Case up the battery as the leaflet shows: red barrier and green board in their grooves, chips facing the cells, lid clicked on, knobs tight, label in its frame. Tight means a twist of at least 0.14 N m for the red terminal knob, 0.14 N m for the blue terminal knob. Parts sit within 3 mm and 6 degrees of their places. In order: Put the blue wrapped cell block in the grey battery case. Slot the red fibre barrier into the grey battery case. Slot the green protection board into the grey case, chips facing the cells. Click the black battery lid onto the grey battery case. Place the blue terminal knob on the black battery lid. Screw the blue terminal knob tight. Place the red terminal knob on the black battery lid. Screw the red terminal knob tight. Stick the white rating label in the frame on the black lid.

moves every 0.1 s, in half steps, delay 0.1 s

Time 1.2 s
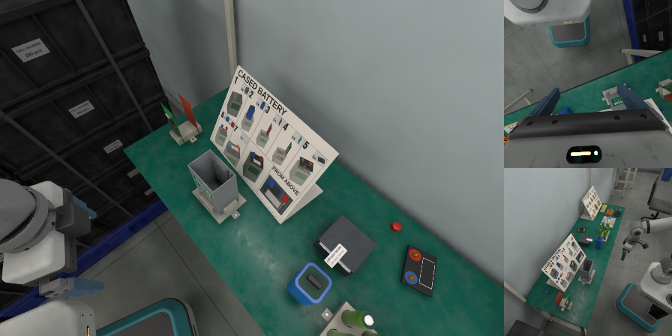C559 R437599272500600500458500591110e388522195

hold
B500500505
B500500517
B500500536
R499500501 B500500555
B501500572
R499500501 B501500584
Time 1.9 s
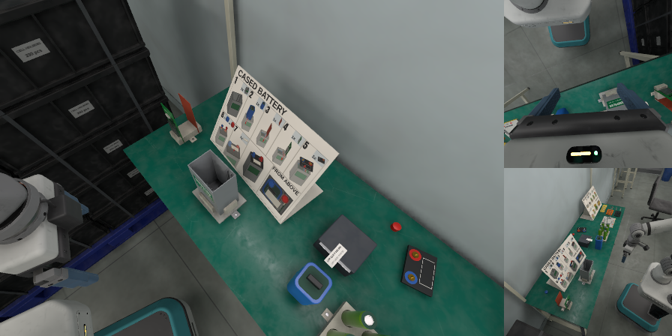C559 R432599275500600500453500588110e388522196

B501501594
R498500501 B502501597
B501500593
B500500583
B501501568
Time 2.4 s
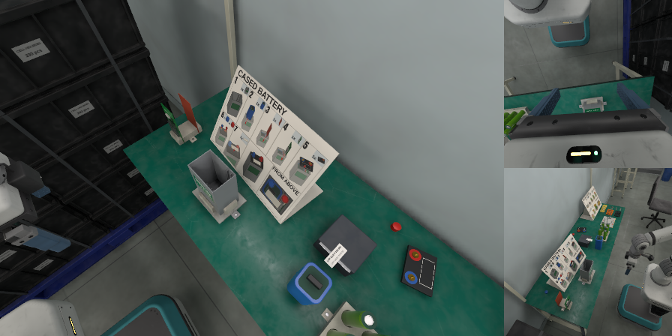C559 R412599285500600500435500576110e387522198

B501501547
R503502501 B502500528
B507500516
R503500501 B515500510
B523500507
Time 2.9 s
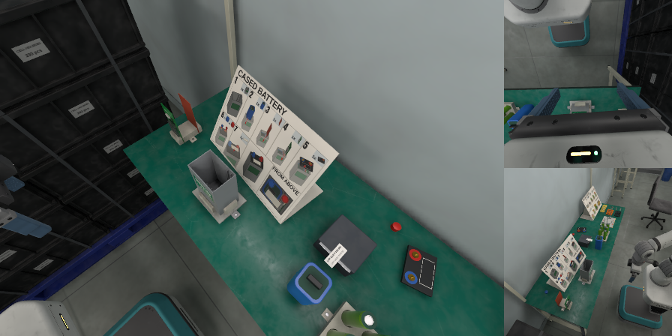C559 R403599290500600500427500568110e388522201

B530500505
B537500504
B543500503
B548500503
B551500502
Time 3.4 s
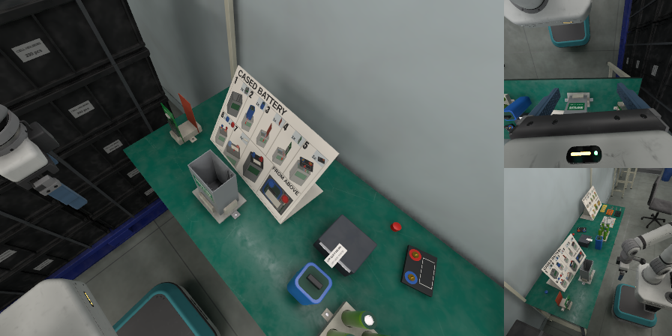C559 R415599303500600500427500568110e400522214

B552500502
B552500502
R500500500 B551500502
B549500501
R500500500 B545500501
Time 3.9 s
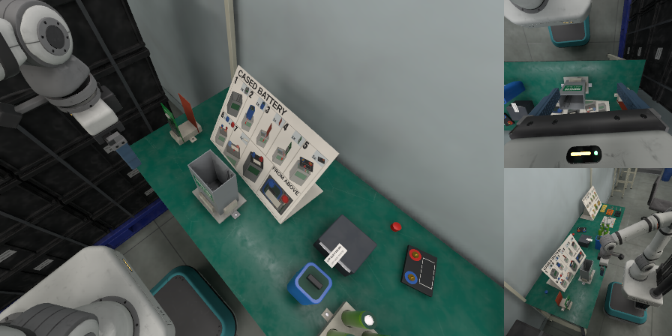C559 R434599324500600500427500568110e419522234

B540501501
B534501501
B526501500
B518501499
B510501499
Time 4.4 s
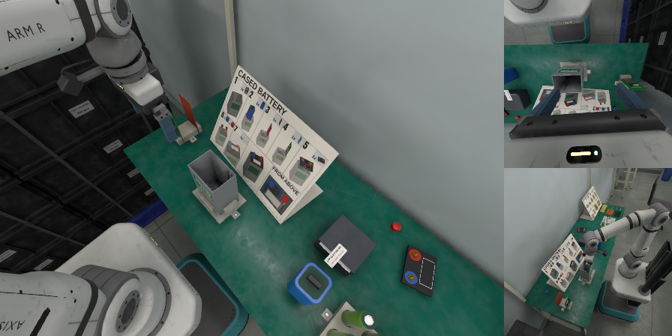C559 R448599339500600500426500568110e432522249

hold
hold
hold
hold
R517500485500496500460 B500500500
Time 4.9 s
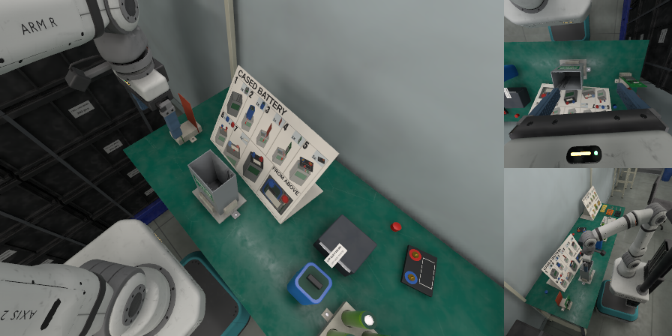C559 R449599341500600500426500568110e434522251

R536502468500490500460
R562508449500482500460
R580516435500474500460
R589522426500464500460
R594526422499454498460
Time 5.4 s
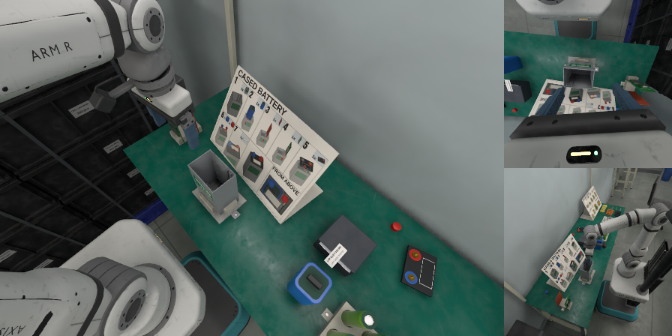C559 R462601331499600500418499558088e431522245

R596528421499448498460
R596530421499444498460
R597530420499440498500
R597530420498438496500
R596532421498438496500
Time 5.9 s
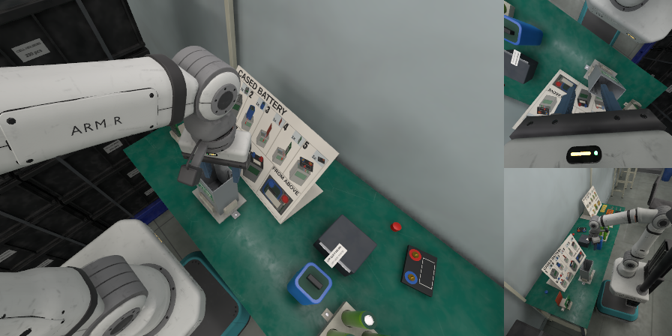C559 R488609309499600501401499512043e425522246

R596532421497438499500
R596532421497440499500
R596534421499444498500
R594536422498448496500
R595538423498454496500
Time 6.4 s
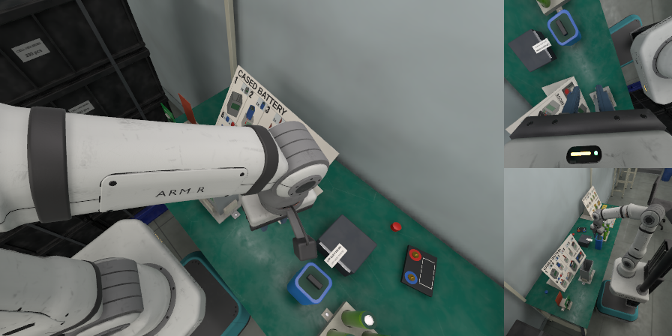C559 R513618288499600501410499457030e435521256

R588540429499462498500
R576542436499470498500
R551542459497482499500
R526538479497490499500
R510522493
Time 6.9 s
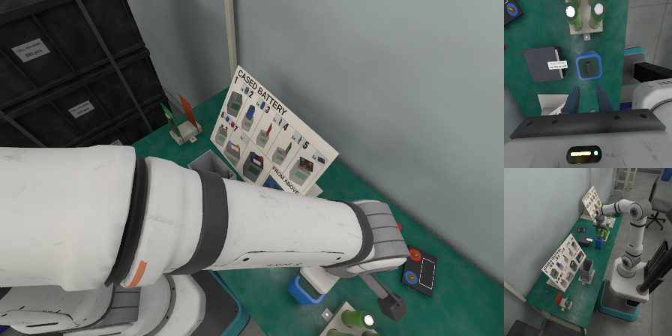C559 R534629271499600500428500431030e455523259

hold
hold
hold
R503526492500498500500
R504550485500494500500
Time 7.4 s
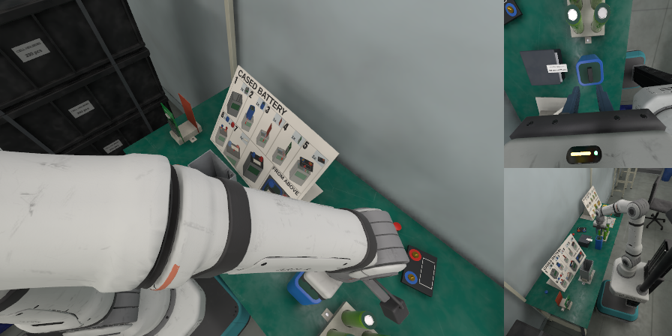C559 R535631270500600500429500430030e457524259

R504556485500494500500
R501550488
R499546494
R499540498500498500500
R500522500
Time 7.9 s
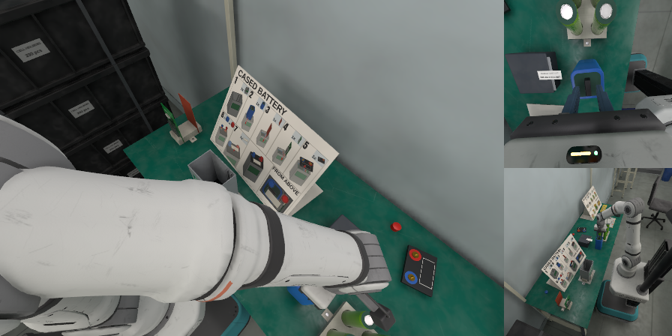C559 R536645267500600500431500427030e466526259

hold
hold
hold
R500500500500500500469
hold
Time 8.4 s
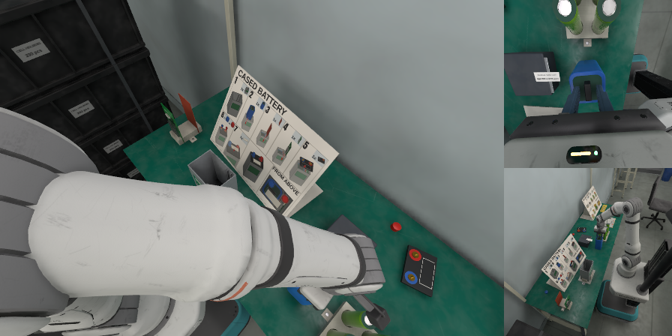C559 R536648267500600500432500427030e468527259

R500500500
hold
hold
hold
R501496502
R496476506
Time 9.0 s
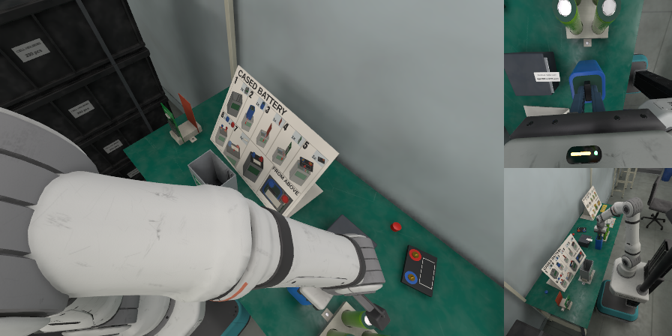C559 R536648267500600500432500427012e468527259

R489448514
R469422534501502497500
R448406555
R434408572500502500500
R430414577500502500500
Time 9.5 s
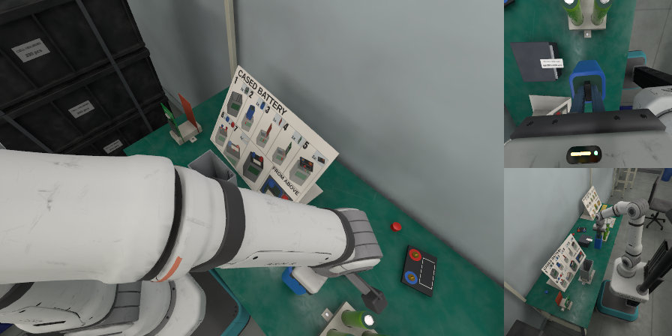C559 R529634274500600500431500427012e454523259

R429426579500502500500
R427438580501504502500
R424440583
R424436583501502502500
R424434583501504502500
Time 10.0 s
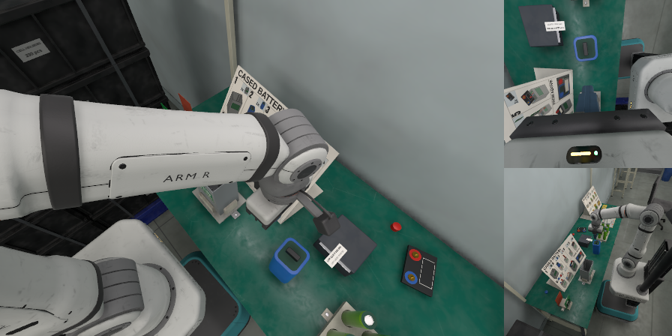C559 R510614296500600499430500429000e434521255

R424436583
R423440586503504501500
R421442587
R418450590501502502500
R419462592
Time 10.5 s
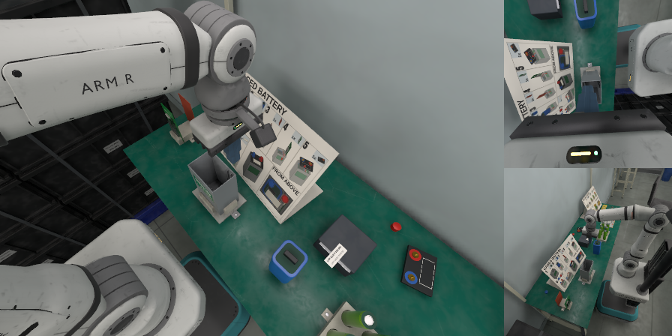C559 R489597318501600500427501431000e429522249

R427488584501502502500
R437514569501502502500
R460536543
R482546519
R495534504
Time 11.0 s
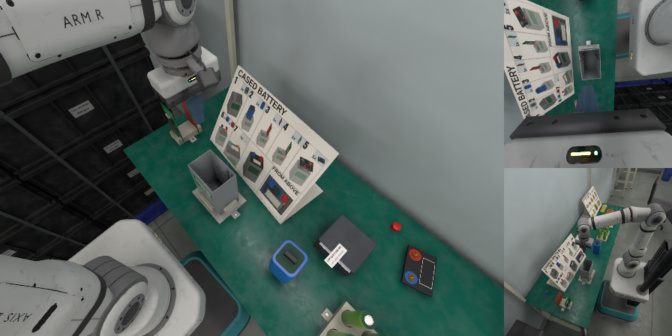C559 R471595338501600500427500432000e434521254

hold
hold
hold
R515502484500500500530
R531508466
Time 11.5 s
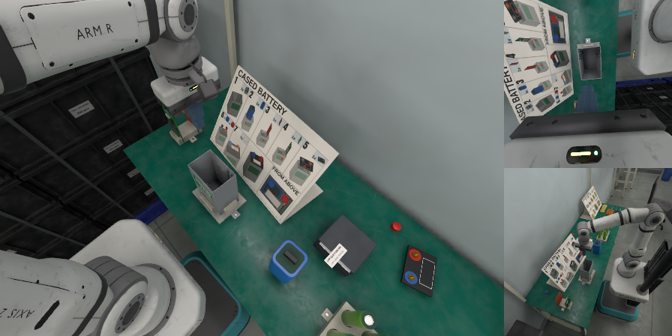C559 R471600338500600500427500432000e435521255

R549518444
R564528429
R572536418500498500500
R575540415
R575542415499496498500
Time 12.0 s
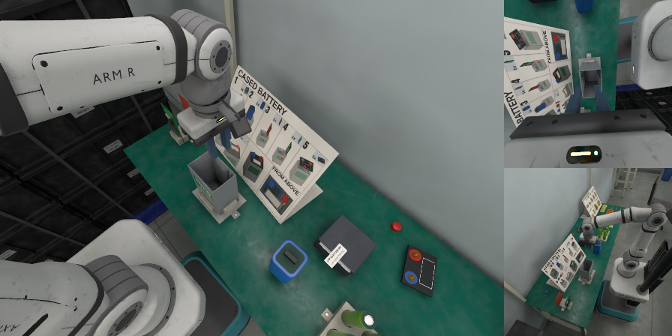C559 R485606323499600500427500432028e431522251

R576544412499496498500
R576546412499496498500
R577546414
R575548415497498499500
R573552416497496499500
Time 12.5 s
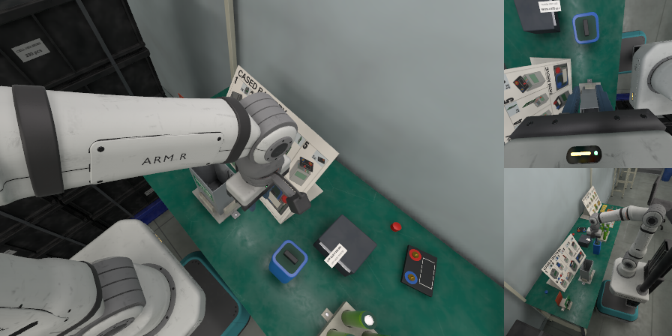C559 R505618299499600501429500430030e433521255

R568554423
R559554433
R541550455
R520542477
R507524492
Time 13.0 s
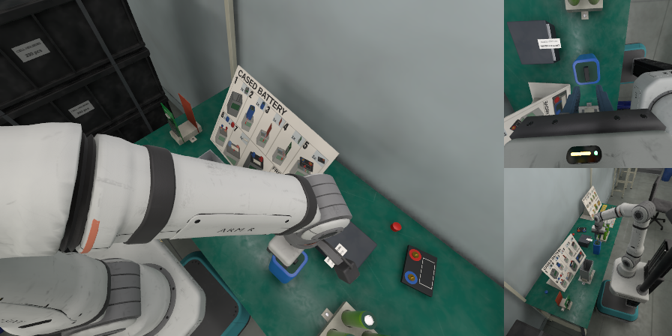C559 R522632281499600501430500429030e447522259

R501508497
hold
hold
R503518501500496500500
R506536499
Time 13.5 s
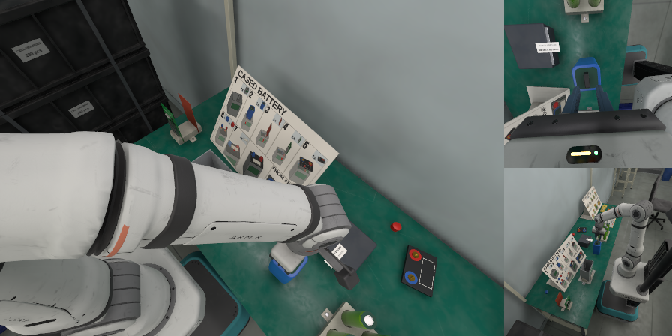C559 R522635280500600500430500428030e450523260

R506542499500496500500
R503540501
R500536500
R500532500
R500518500
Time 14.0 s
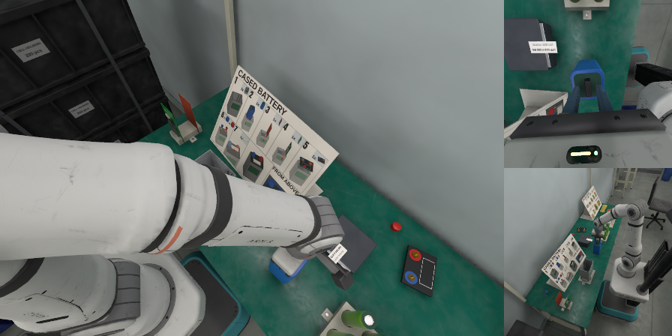C559 R523646280500600500432500426030e457524262

hold
hold
hold
hold
R500500500500500500470
hold
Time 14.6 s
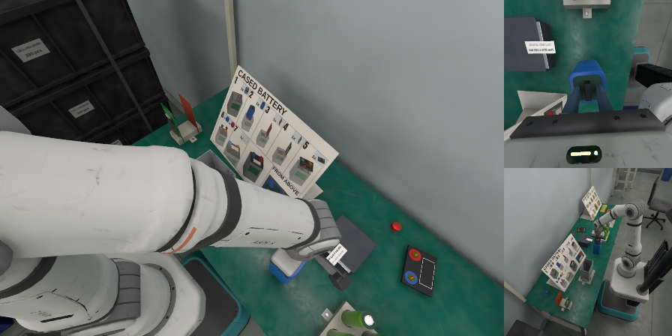C559 R523648280500600500432500426030e459525262

hold
hold
hold
hold
hold
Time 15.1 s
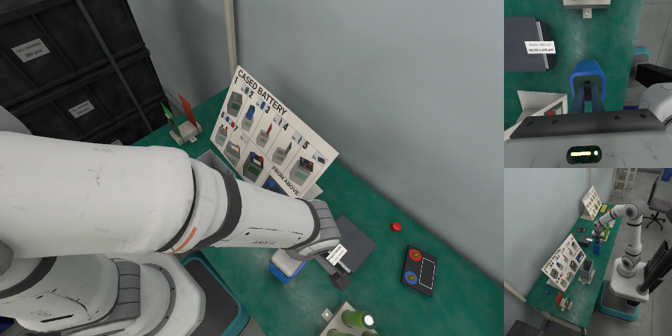C559 R523648280500600500432500426012e459525262

hold
R500486500
R500464500
R496430506
R489394514501502497500
R477384526
R466390540499502498500
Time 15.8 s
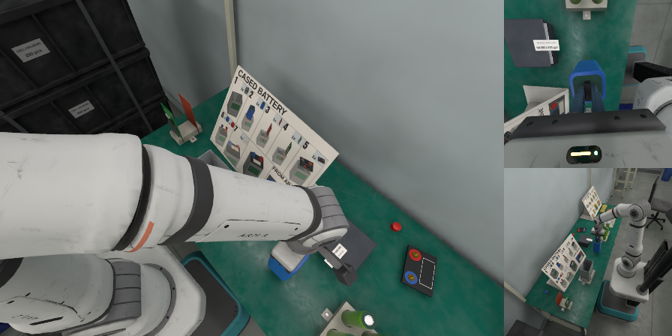C559 R522635281499600500432499427012e450523260

R454402554500504500500
R445412563
R439422568501502497500
R435430574501504497500
R430438578
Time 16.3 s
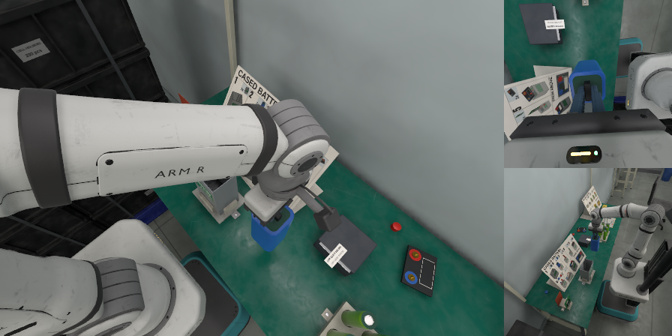C559 R509611296499600499430499428012e432521254

R429444581502504499500
R428448582
R427452584502504499500
R425456585
R423462586500502500500
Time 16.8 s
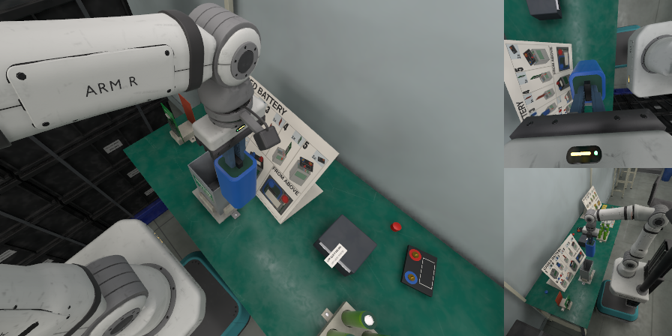C559 R490598317500600500428500431012e429522249

R426476583
R433496575503502501500
R452514553
R475528527
R493526508
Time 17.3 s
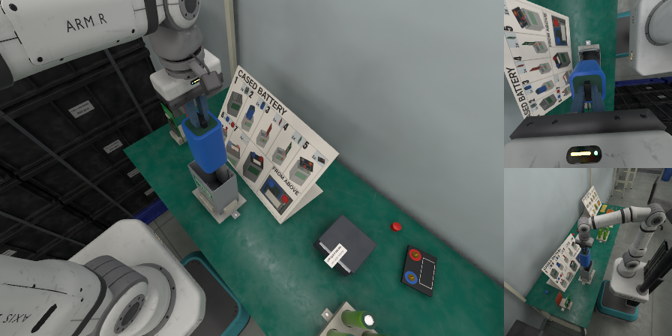C559 R472595337500600500426500432012e434521253

R498510501
hold
hold
hold
R498494496
R494498492
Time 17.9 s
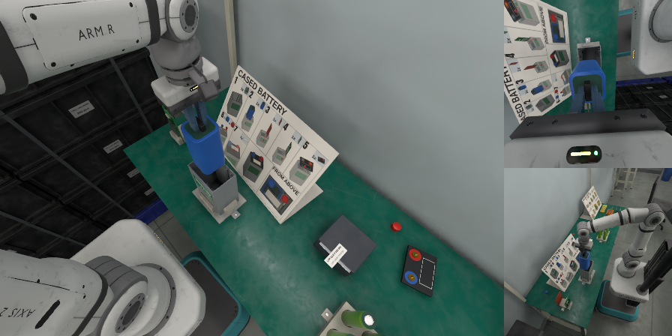C559 R471600339500600500426500432012e435521255

R491498489500498500500
R491498491
R496500495
R499502498
R499510498
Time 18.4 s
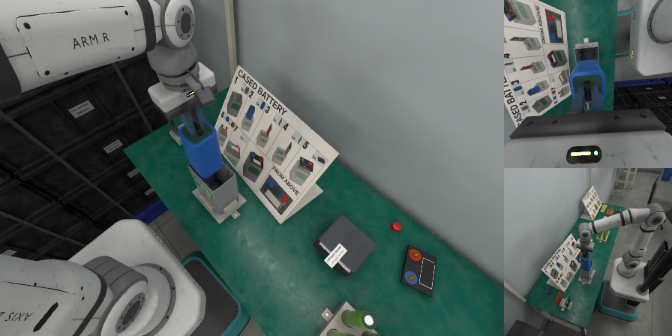C559 R469602337500600500427500432012e434521253

R499522498
R499538498
R500552500
R499568498
R499578498
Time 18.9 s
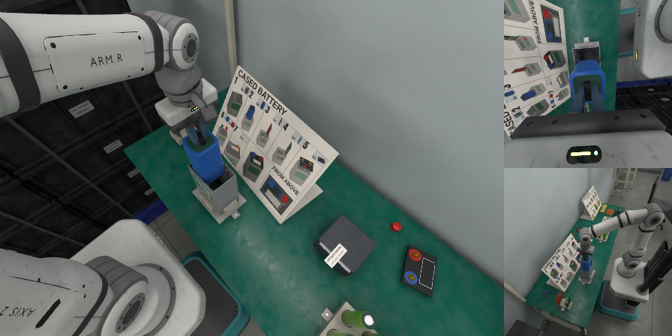C559 R469612337500600501427500432012e435521256

R499582498
R499580498
R498574496
R498566496
R499548498
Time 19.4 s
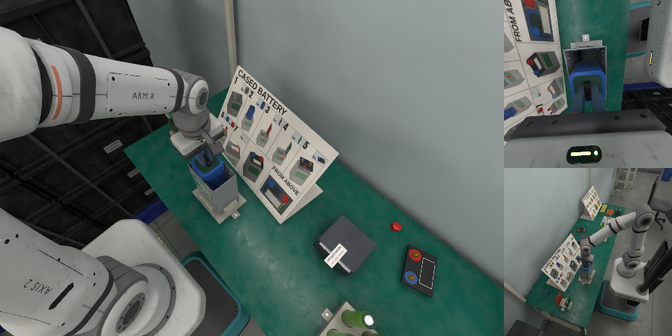C559 R469636337500600501427500432012e440522267

R499528498
R499508498
hold
hold
R499500498500500500514
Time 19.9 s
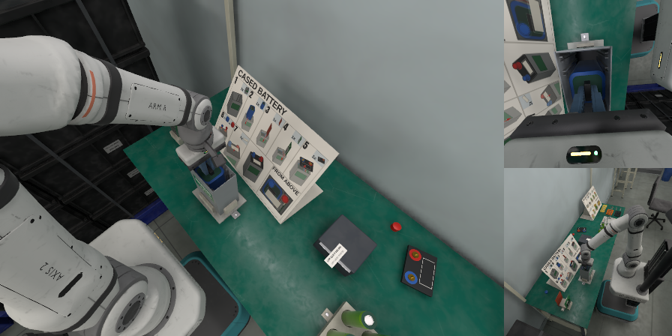C559 R469645337500600500427500432012e443523273

R499500498500500500508
hold
hold
R500486500
R500464500
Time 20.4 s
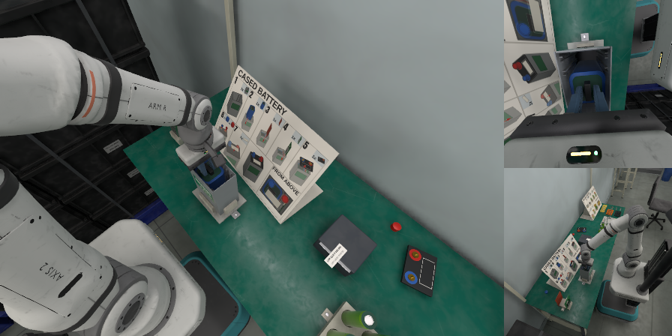C559 R469645337500600500427500432020e443523274

R496454506
R490462518
R483472545
R474478578
R464480603
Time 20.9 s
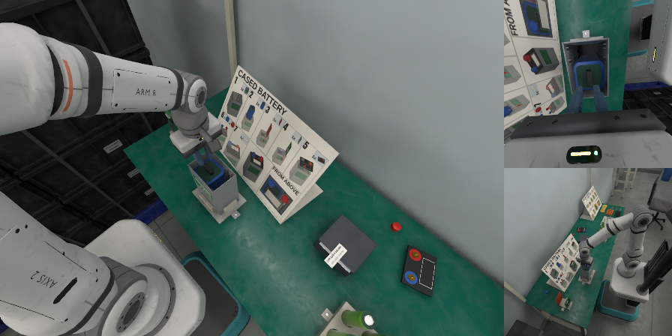C559 R467635341500600500427500432020e441523271

R456482615
R456484619
R455486622
R455488622500498500500
R455490622
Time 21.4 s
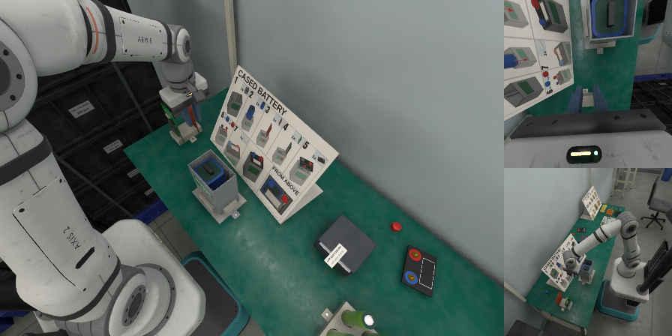C559 R456630372500600499427500432020e442528292

R457496617
R460504609503500501500
R470514582
R482526548
R493526519
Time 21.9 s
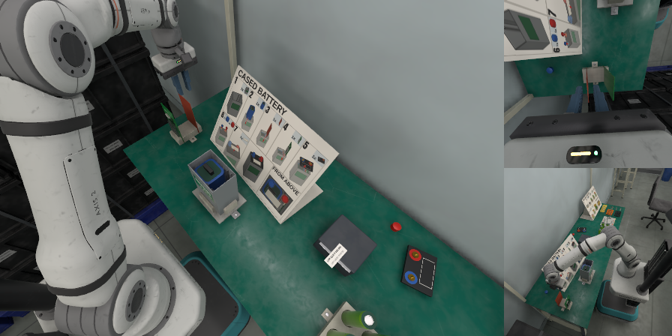C559 R444631401500600499428500431020e439540314

R500514504
hold
hold
R500498500
hold
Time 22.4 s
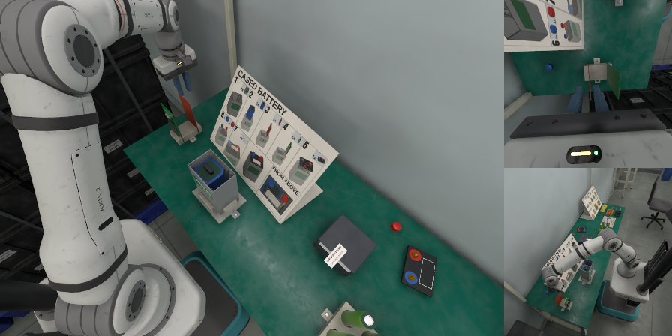C559 R444634404500600500428500431020e439542317

R498502501
R488516508500498500500
R479530516
R481538515499498498500
R488540508500498500500
R495538503500498500500
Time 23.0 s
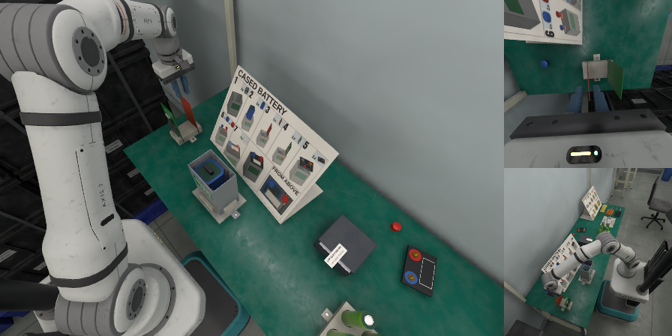C559 R440641407501600500429500430020e438545321

R498534501
R500520500
hold
hold
R500500500
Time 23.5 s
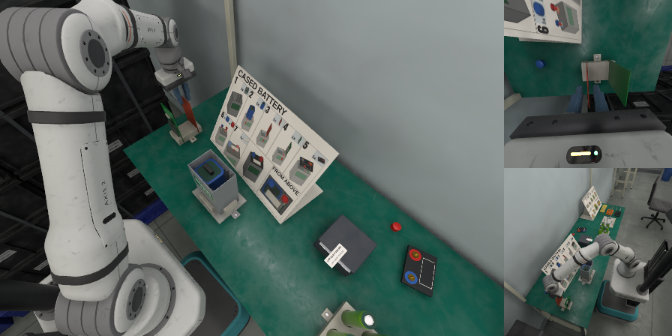C559 R440646407500600500429500430020e438548323

R500500500500500500480
R500500500
hold
hold
R500496500
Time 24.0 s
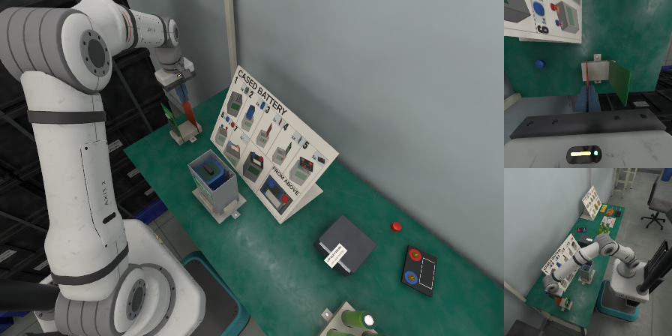C559 R440647407500600500429500430001e438548323

R500476500
R499450498
R502426490500492500500
R508416479500484500500
R523416454498474501500
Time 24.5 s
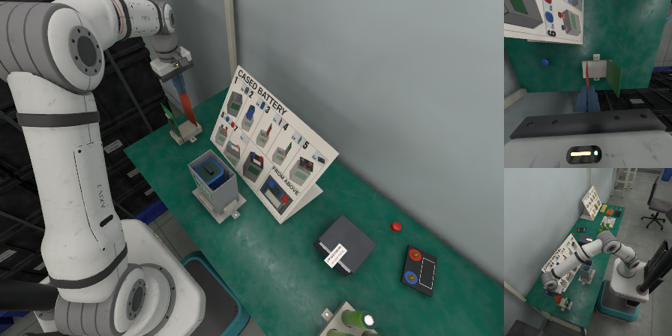C559 R440635406501600500431500427000e438545320

R534416429498462501500
R539422414501452502500
R542430406500444500500
R545438402498438501500
R547442401498434501500
